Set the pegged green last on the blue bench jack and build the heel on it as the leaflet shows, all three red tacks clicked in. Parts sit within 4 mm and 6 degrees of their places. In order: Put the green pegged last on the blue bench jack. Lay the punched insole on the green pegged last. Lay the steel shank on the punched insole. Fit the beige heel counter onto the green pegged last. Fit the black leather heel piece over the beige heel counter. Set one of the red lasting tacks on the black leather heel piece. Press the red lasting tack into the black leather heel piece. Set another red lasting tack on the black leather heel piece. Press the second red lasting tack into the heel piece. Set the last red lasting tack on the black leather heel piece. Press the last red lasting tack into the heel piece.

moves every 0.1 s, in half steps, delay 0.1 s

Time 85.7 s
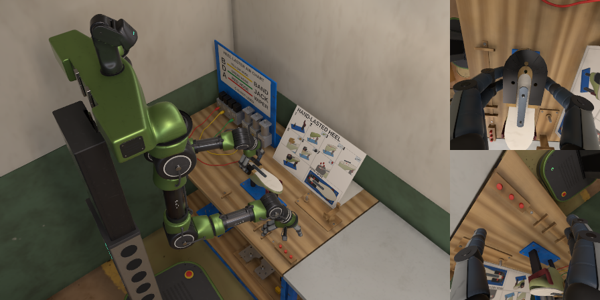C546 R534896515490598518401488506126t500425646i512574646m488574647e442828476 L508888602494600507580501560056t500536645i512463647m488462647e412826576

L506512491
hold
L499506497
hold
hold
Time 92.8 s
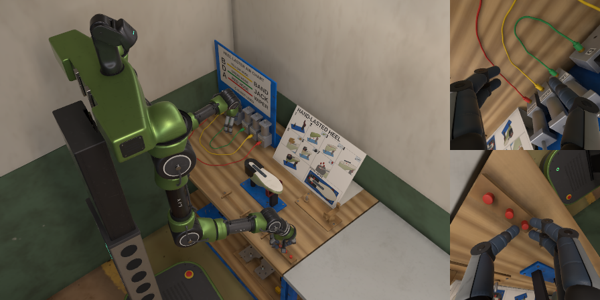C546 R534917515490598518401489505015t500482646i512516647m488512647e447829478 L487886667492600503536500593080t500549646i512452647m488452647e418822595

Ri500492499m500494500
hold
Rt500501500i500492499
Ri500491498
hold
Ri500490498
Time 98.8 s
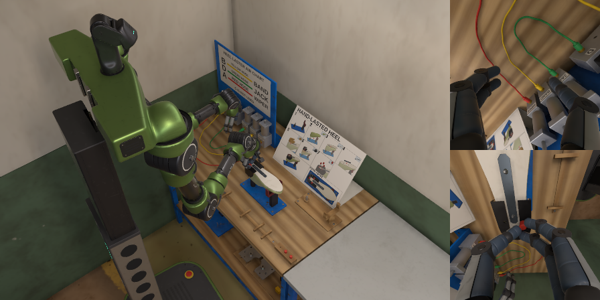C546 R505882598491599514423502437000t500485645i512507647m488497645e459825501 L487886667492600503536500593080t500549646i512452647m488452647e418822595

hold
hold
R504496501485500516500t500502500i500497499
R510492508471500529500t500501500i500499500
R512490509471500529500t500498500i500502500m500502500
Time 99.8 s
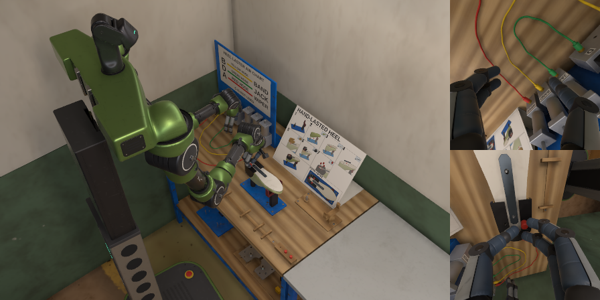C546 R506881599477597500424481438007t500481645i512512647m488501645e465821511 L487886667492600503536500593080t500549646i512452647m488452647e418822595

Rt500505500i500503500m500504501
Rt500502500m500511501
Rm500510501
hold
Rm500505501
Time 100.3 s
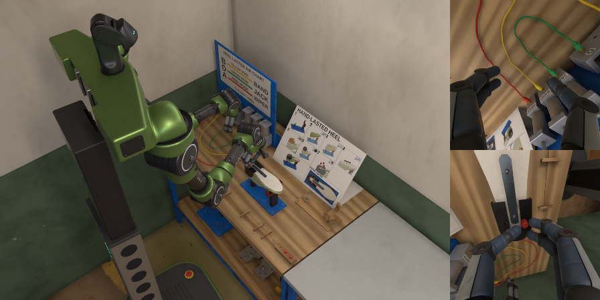C546 R506881599477597500424482438010t500485645i512515647m488511646e465821511 L487886667492600503536500593080t500549646i512452647m488452647e418822595

R498498499
hold
hold
hold
hold
Rt500504501i500494500m500494500
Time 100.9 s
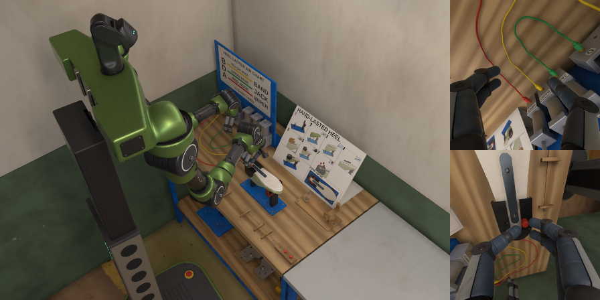C546 R506881599477597500424482438012t500485645i512515647m488514647e466821512 L487886667492600503536500593080t500549646i512452647m488452647e418822595

hold
hold
Rt500506500i500499500m500494500
R499500497t500506500m500495500
Rt500505498i500495498m500497499
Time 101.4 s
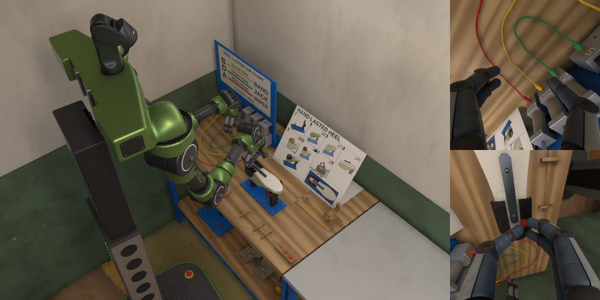C546 R506881599477597500424482438002t500490646i512511647m488508647e466821512 L487886667492600503536500593080t500549646i512452647m488452647e418822595

Rt500504497i500492497m500497498
Rt500505497i500488496m500496498
R499500497i500489497
R499504497
R499508497t500506498i500492497
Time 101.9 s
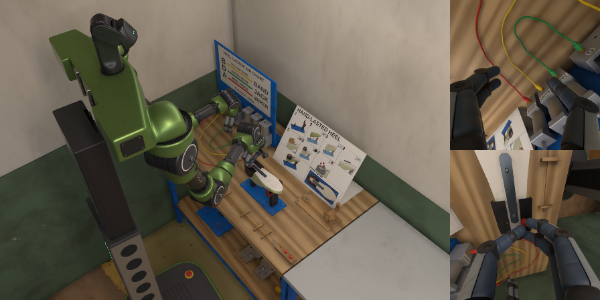C546 R506881599477597500424482438000t500492645i512510647m488503645e466821512 L487886667492600503536500593080t500549646i512452647m488452647e418822595

R499512497i500492497
R499514497
R499518497
hold
Rt500504499
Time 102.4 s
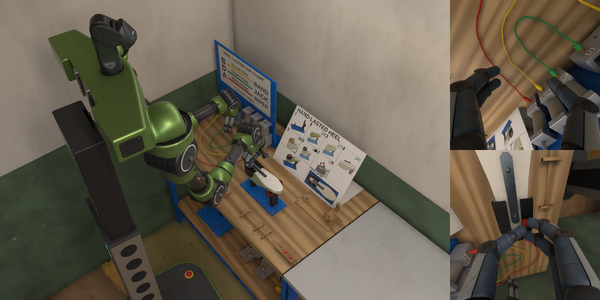C546 R506882599477597500424482438000t500494644i512512648m488503646e466821512 L487886667492600503536500593080t500549646i512452647m488452647e418822595

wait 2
R498504495503500499500t500502499i500494498
R498494493505500498500t500500499i500499500m500499500
R498494493507500498500t500498500i500501500m500502500
R498496495505500498500t500497500i500503500m500503500
R498500495t500496500i500505500m500505500
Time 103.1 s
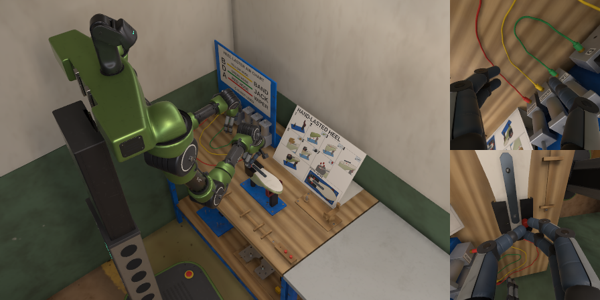C546 R506882599478597501424484438000t500493644i512513648m488503646e465821511 L487886667492600503536500593080t500549646i512452647m488452647e418822595

R497504497t500494500i500506499m500509500
R497506497t500494501i500502500m500508501
R499506497i500499500
Ri500497500m500504501
hold
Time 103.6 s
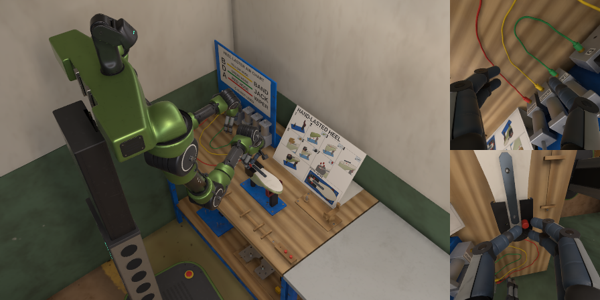C546 R506882599479598503423485437011t500486645i512517647m488512646e465822510 L487886667492600503536500593080t500549646i512452647m488452647e418822595

Rt500499500
R499500497
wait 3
Rt500504500i500495499m500496500
Ri500494499m500495500
Rt500505500i500494500m500495500
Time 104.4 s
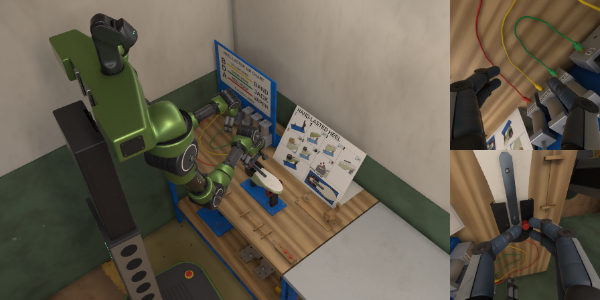C546 R506883599478598503423485437010t500486645i512513647m488513647e465822510 L487886667492600503536500593080t500549646i512452647m488452647e418822595

Rt500505500i500501500m500495500
Rt500499500i500501500m500495500
Rt500499500m500495500
Rt500503499i500494499m500498499
Rt500509496i500491497m500496497
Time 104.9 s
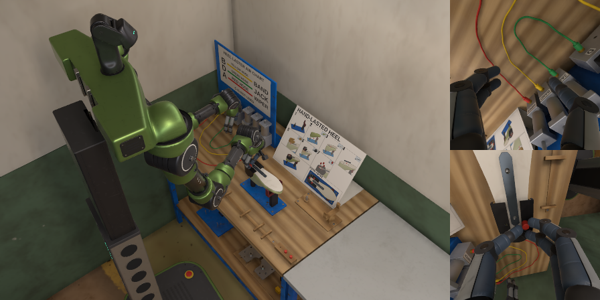C546 R506883599478598503423485437004t500488646i512513647m488506647e465822510 L487886667492600503536500593080t500549646i512452647m488452647e418822595

Rt500511496i500490497m500496497
R499498497t500507497i500492497m500498499
R499496497
R499494497i500491497
R499492497
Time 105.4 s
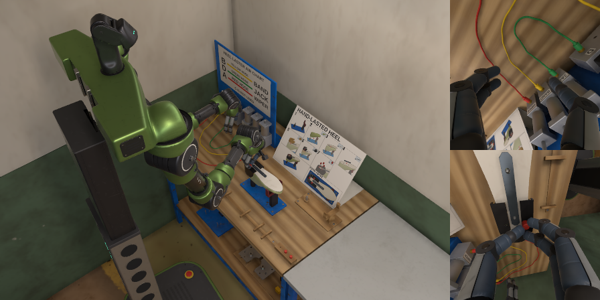C546 R506883599478598503423485438000t500491645i512512647m488503645e465822510 L487886667492600503536500593080t500549646i512452647m488452647e418822595

hold
R499492497t500507497i500490496m500499499
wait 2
Rt500508496i500489495m500498499
Rt500510496i500488495m500497499
Rt500511495i500487494
hold
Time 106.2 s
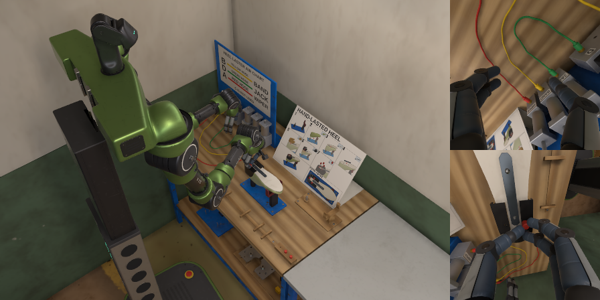C546 R506882599478598503423485438000t500491645i512512647m488502644e464822510 L487886667492600503536500593080t500549646i512452647m488452647e418822595

Rt500508497i500490496
R499498497t500503499i500497499m500499500
Rt500499500i500501500m500501500
R499486497t500498500i500502500m500503500
R500470494500502500500t500497500i500503500m500504500
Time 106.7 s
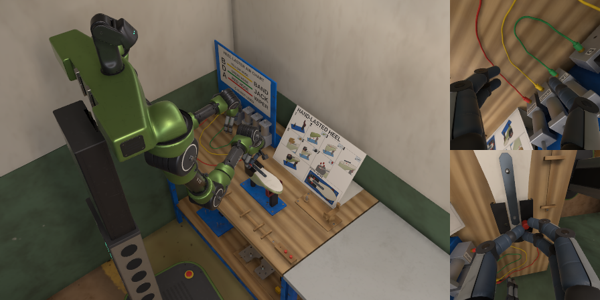C546 R506882599478598503423485437000t500490645i512513648m488501644e464822510 L487886667492600503536500593080t500549646i512452647m488452647e418822595

R509462471500506500500t500496499i500504499m500505500
R519462441500510500500t500493500i500505500m500512502
R533476401500518500500t500494500i500504499m500512502
R545492369502524501500t500495501i500502500m500510502
R552506346503530499500m500506501
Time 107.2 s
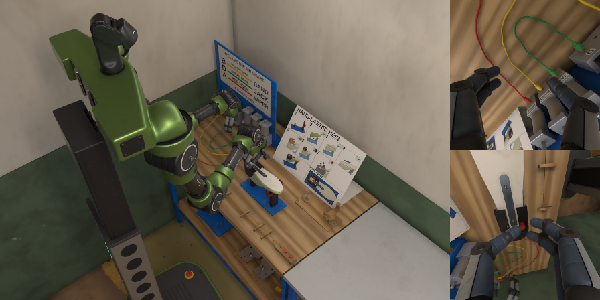C546 R509876593479598504421485441014t500484645i512518647m488512645e463824505 L487886667492600503536500593080t500549646i512452647m488452647e418822595

R556512337503532499500m500503501
R554518334501536498500
R554526336501538498500
R552544342501538498500
R551562348501540498500
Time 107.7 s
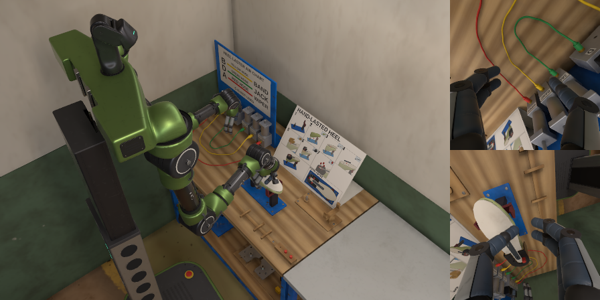C546 R519879563481598510410486459019t500481646i512518647m488517646e456828486 L487886667492600503536500593080t500549646i512452647m488452647e418822595

R550576352499540497500
R549584354499540497500
R548586356499538497500
R546588357499536497500
R547588359500532496500
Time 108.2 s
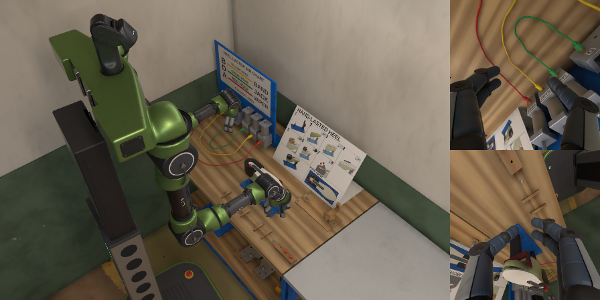C546 R530892534485598515402487484019t500481646i512518647m488518647e447829478 L487886667492600503536500593080t500549646i512452647m488452647e418822595

R545588365500530496500
R534586391499524497500
R524584423499518497500
R512574458
R506562479
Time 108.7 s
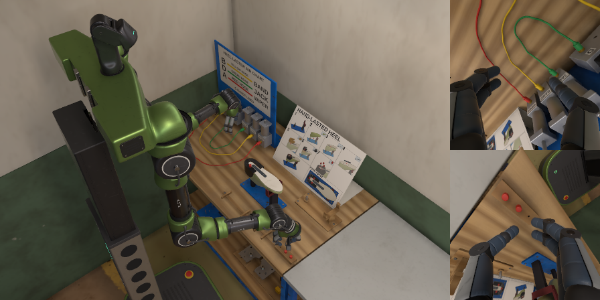C546 R538909511489598519401488503019t500481646i512518647m488518647e447829478 L487886667492600503536500593080t500549646i512452647m488452647e418822595

R503540493
hold
R498508499
hold
hold
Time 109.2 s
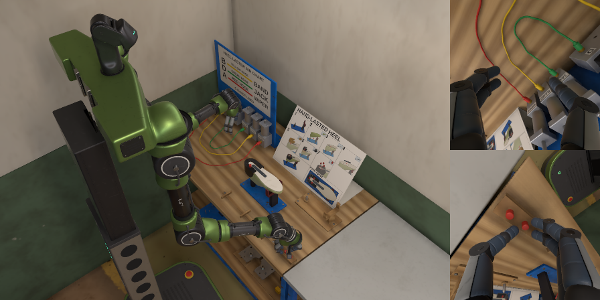C546 R539918508490598518401489505020t500481646i512518647m488518647e449829479 L487886667492600503536500593080t500549646i512452647m488452647e418822595

hold
hold
hold
R498500499
R497500501
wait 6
Rt500505500i500494500m500495500
hold
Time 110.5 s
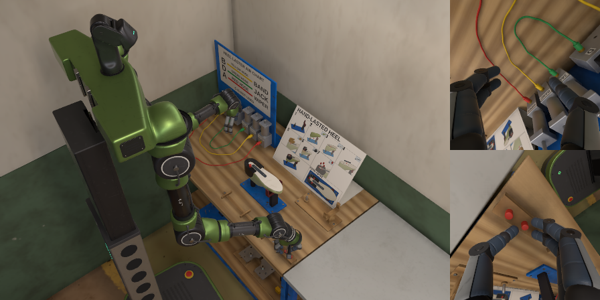C546 R539918509490598518401489505020t500481646i512518647m488518647e449829479 L487886667492600503536500593080t500549646i512452647m488452647e418822595

Rt500501500m500495500
Ri500492499m500495500
Ri500492499m500495500
Ri500492499m500495500
Ri500491499m500495500
Rm500495500
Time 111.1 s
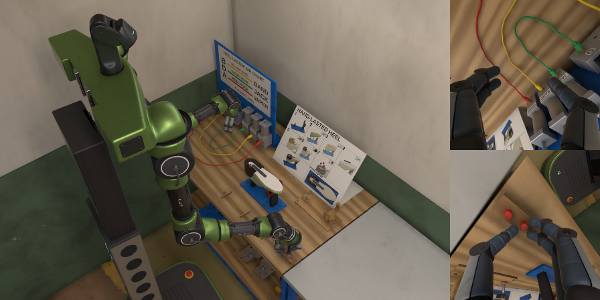C546 R538917509490598518401489505015t500480646i512516648m488509647e449829479 L487886667492600503536500593080t500549646i512452647m488452647e418822595

Ri500490498m500496500
Ri500489498
hold
R501504498t500503499i500493498
Rt500508497i500490496m500496498
Rt500513495i500486494m500492496
Rt500516494i500483493m500490495
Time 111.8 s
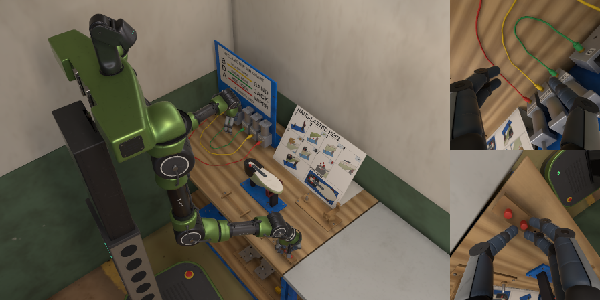C546 R538917509489598518401488505012t500480646i512515649m488504647e449829479 L487886667492600503536500593080t500549646i512452647m488452647e418822595

Ri500485494m500493497
Rt500512495
hold
hold
hold
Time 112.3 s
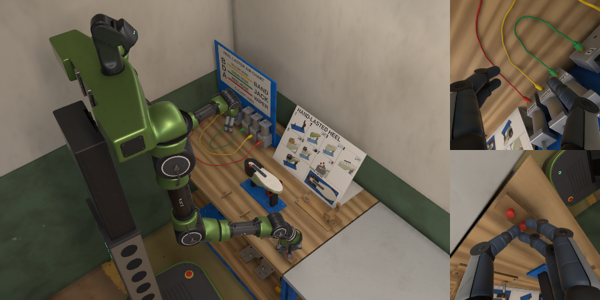C546 R539917509490598518401489505001t500484645i512509646m488495642e449829479 L487886667492600503536500593080t500549646i512452647m488452647e418822595

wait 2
R494500498
R494488498
R494474498
R493456502
R494442510500502500500t500505499i500492497m500502501
R488432542500506500500t500502500i500493497m500503501
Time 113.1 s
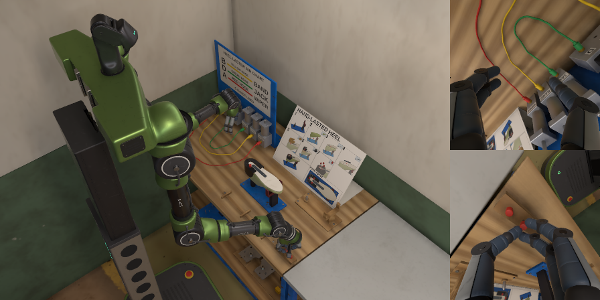C546 R538915509490598518401489505000t500487643i512508646m488496643e448829478 L487886667492600503536500593080t500549646i512452647m488452647e418822595

R481424576500508500500
R472418609500512500500
R465416628502514501500t500504499m500500501
R461414637502518501500t500505498i500491496m500499500
R461412642502520501500t500507498i500490496m500497499
